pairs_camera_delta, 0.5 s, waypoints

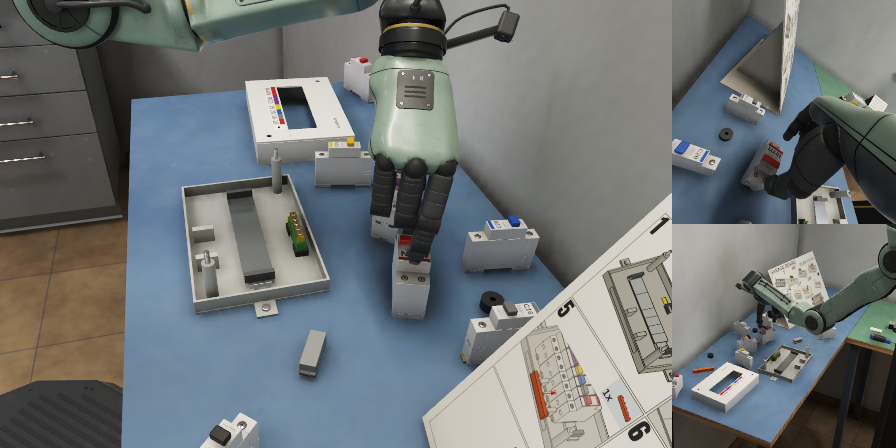R 83 -2 580, -4 79 62, -7 61 -79, 43, tips 19 13 149, 20 99 150, 8 52 89, -13 48 79. Base. Camera 451, 3 -79 -61

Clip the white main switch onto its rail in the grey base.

position x=+4 y=+6 z=+1 rotation rx=-0.5 ry=+0.7 rz=-0.1 grip=-1 thumb thumb_x=+0 thumb_y=+1 thumb_z=+0 index index_x=+0 index_y=+0 index_z=+0 middle middle_x=+0 middle_y=+0 middle_z=+0 ring ring_x=+0 ring_y=+1 ring_z=+0 | base forward=+0 left=+0 turn_left=+0.0
